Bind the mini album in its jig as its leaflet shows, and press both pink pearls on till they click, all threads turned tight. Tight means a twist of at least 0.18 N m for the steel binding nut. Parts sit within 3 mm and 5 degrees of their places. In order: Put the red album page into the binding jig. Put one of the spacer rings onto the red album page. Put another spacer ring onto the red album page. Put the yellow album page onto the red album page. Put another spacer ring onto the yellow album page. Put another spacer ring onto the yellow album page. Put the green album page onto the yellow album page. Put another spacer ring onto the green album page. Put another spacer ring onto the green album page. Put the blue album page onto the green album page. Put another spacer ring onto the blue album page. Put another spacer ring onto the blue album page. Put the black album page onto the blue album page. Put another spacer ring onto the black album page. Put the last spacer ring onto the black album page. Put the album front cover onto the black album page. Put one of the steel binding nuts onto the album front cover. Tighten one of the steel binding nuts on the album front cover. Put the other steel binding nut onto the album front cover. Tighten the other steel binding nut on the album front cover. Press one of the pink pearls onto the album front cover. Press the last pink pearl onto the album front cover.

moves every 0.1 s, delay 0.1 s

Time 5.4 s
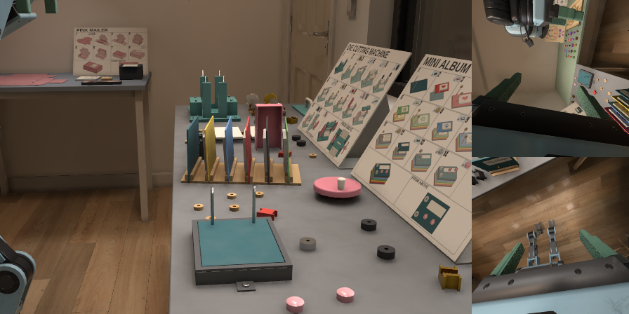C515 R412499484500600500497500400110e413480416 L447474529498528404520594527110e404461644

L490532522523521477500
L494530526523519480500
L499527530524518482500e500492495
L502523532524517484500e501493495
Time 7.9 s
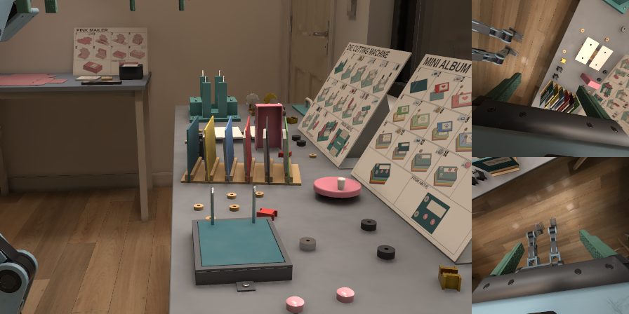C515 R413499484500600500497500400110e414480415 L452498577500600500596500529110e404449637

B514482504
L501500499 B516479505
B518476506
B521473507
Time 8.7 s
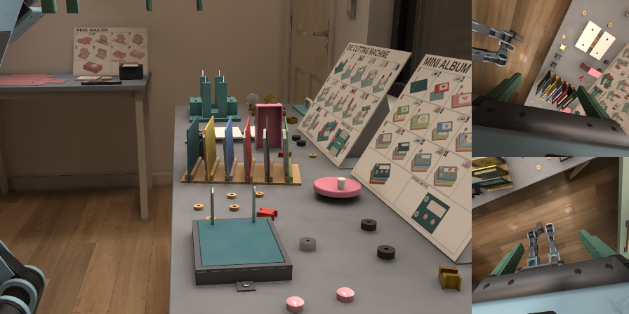C515 R429499466500600500501500400110e433480397 L465498561500600500595500533110e415449619

B528464510
B529463510
B529462509
B528463509
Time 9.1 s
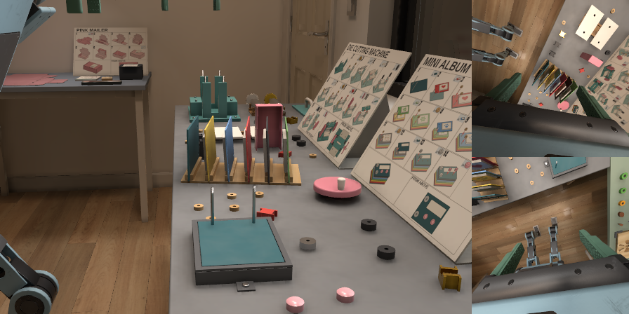C515 R443499452500600500504500400110e449480384 L476498548500600500594500535110e425449605

B527464509
B526465509
B525466508
B524469508
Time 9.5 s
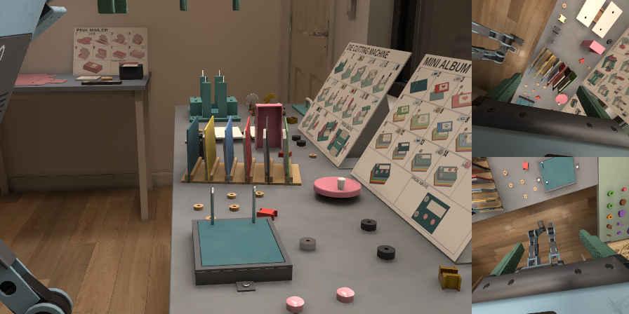C515 R457499439500600500506500400110e464480371 L487498535500600500593500538110e434449591

B522471507
B520474506
B517478506
B514481505
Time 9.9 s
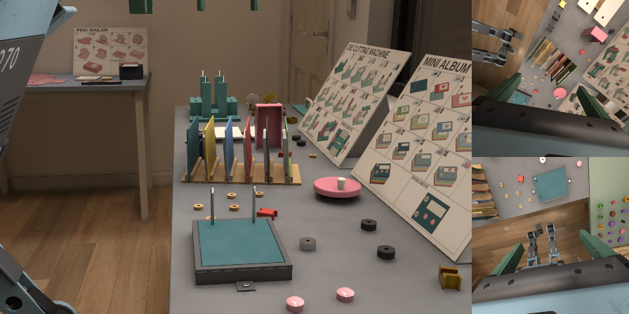C515 R468499428500600500509500400110e477480360 L497498526500600500592500540110e442449580

B512484504
B509488503
B506493502
hold
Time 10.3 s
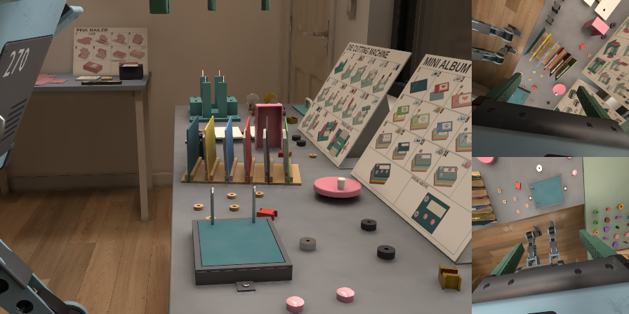C515 R475499423500600500510500400110e484480355 L502498520500600500591500541110e446449574

hold
hold
hold
hold
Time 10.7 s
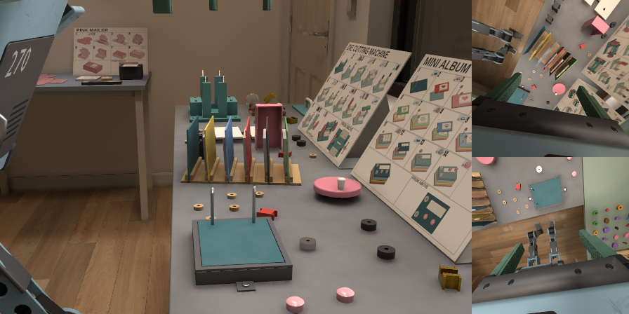C515 R475499423500600500510500401110e485480355 L502498520500600500591500541110e447449574

hold
hold
R501500516e503488509 L501514497500504499460
R502500534e506474522 L503530493500509499460
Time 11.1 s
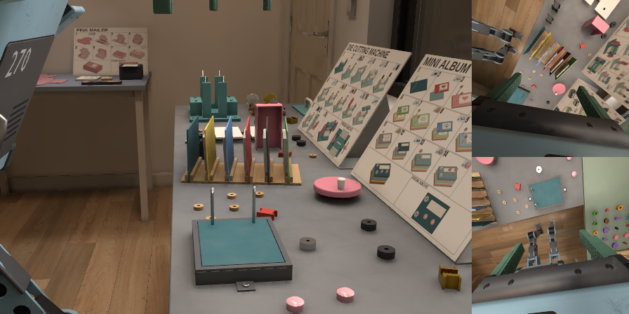C515 R475499423500600500510500401110e485480355 L502498520500600500591500541110e447449574

R503500549e505461534 L504544492500513499460
R503500558e504458541 L504551490501515498460
R503499561e505469552 L504554489501516498460
R503500561e506484558 L504554488500516498465
